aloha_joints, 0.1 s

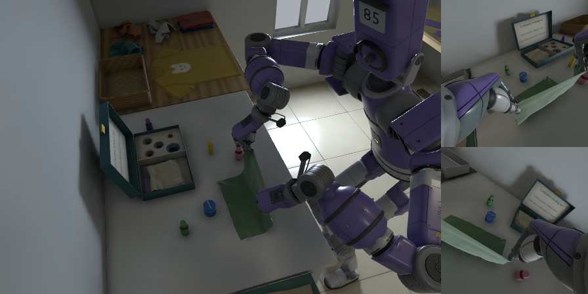R joints 118 45 -87 131 57 -93 91, 456 -103 148, -9 1 -100, 99 -12 -9, 0, tips 7 50 121, 19 37 120, 6 46 62, -11 43 56. L joints 85 58 -51 128 66 -75 60, 457 117 148, -18 -32 -93, -98 18 13, 0, tips 15 -42 126, 16 -55 126, 6 -45 63, -10 -43 56. Torso joints 371. Base. Camera 711 624 971, -15 -68 -72, -96 27 -5
[1.481, 1.004, -0.888, 2.229, 1.160, -1.306, 1.045, 0.00, 0.015, -0.042, 0.126, 0.016, -0.055, 0.126, 0.006, -0.045, 0.063, -0.010, -0.043, 0.056, 2.060, 0.786, -1.526, 2.281, 0.998, -1.619, 1.592, 0.00, 0.007, 0.050, 0.121, 0.019, 0.037, 0.120, 0.006, 0.046, 0.062, -0.011, 0.043, 0.056, 0.371, 0.000, 0.000, 0.000]

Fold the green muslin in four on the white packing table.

[1.449, 1.019, -0.899, 2.255, 1.148, -1.301, 1.060, 0.00, 0.016, -0.063, 0.119, 0.019, -0.037, 0.119, 0.006, -0.045, 0.063, -0.010, -0.043, 0.056, 2.033, 0.798, -1.536, 2.305, 0.992, -1.609, 1.592, 0.00, 0.016, 0.059, 0.120, 0.020, 0.034, 0.119, 0.006, 0.045, 0.063, -0.011, 0.043, 0.056, 0.371, 0.000, 0.000, 0.000]
